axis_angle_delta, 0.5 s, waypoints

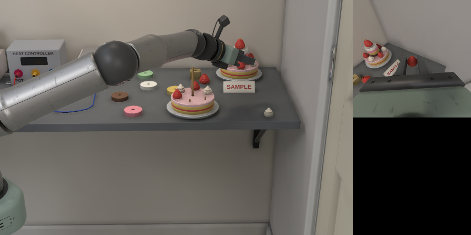R 869 -147 157, 90 -16 -40, -17 -99 1, 28. Camera -398 -1152 733, 63 65 -43, 72 -70 -1

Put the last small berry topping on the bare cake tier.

position: -11.4 4.3 0.3; rotation: 0.05 -0.02 -1.00 3.6; gripper: 2.7
